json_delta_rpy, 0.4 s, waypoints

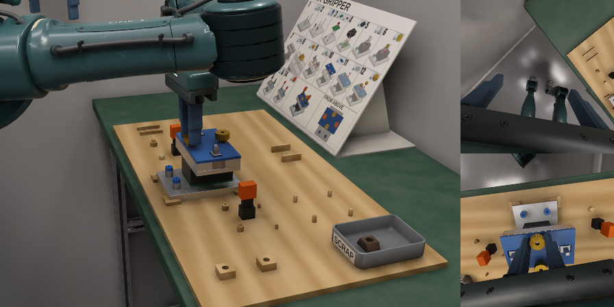R 399 -265 109, 1 0 -100, 49 87 0, 24. L 489 170 254, 0 0 -100, 0 -100 0, 110. Base. Camera -336 -853 484, 75 52 -40, 57 -82 1

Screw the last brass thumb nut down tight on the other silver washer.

{"right": {"position": {"x": 0.4, "y": -0.3, "z": -0.1}, "rotation": {"roll": 0.1, "pitch": 0.1, "yaw": -54.9}, "grip": 0.15}, "left": {"position": {"x": 0.0, "y": -0.3, "z": 0.2}}}
